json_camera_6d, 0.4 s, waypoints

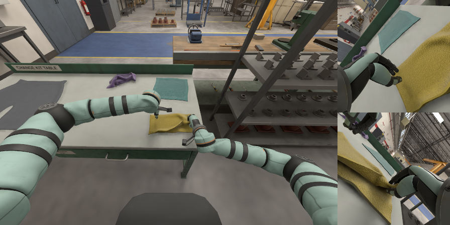R 118 53 632, -4 17 98, -8 -98 17, 8, tips 13 30 104, 18 52 105, 3 49 105. L -67 16 628, 1 72 70, 9 69 -72, 12, tips 13 -27 105, 17 -52 106, 3 -52 105. Base. Head 0 42. Camera 752, 0 -65 -76
{"right": {"position": [0.118, 0.053, 0.632], "rotation": [-0.996, 0.067, -0.056, -0.075, -0.983, 0.167], "gripper": 0.008, "thumb": [0.013, 0.030, 0.104], "index": [0.018, 0.052, 0.105], "middle": [0.003, 0.049, 0.105]}, "left": {"position": [-0.067, 0.016, 0.628], "rotation": [0.996, -0.071, 0.052, 0.087, 0.693, -0.716], "gripper": 0.012, "thumb": [0.013, -0.027, 0.105], "index": [0.017, -0.052, 0.106], "middle": [0.003, -0.052, 0.105]}, "base": [0.000, 0.000, 0.000], "head": [0.001, 0.731]}

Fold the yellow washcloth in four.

{"right": {"position": [0.118, 0.060, 0.633], "rotation": [-0.996, 0.069, -0.055, -0.074, -0.992, 0.105], "gripper": 0.006, "thumb": [0.013, 0.031, 0.104], "index": [0.018, 0.051, 0.105], "middle": [0.004, 0.048, 0.105]}, "left": {"position": [-0.067, 0.016, 0.628], "rotation": [0.996, -0.072, 0.052, 0.087, 0.693, -0.716], "gripper": 0.012, "thumb": [0.013, -0.028, 0.104], "index": [0.017, -0.051, 0.105], "middle": [0.003, -0.052, 0.105]}, "base": [0.000, 0.000, 0.000], "head": [-0.002, 0.731]}
